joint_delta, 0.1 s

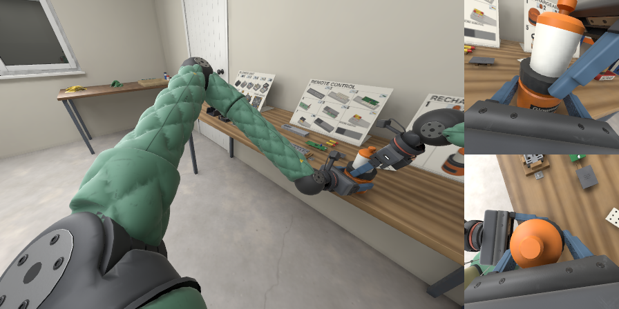R joints 115 32 -113 107 -70 49 -6, 753 31 82, 13 44 -89, 96 -28 1, 83. L joints -66 142 47 128 -16 -53 -55, 750 36 42, 84 -52 -16, -53 -85 0, 83. Torso joints 446. Base. Camera 127 60 426, 62 57 -54, 67 -74 -1

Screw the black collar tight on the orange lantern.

R563472431535404451787490 L501501500500505502499490 T501 B500500500
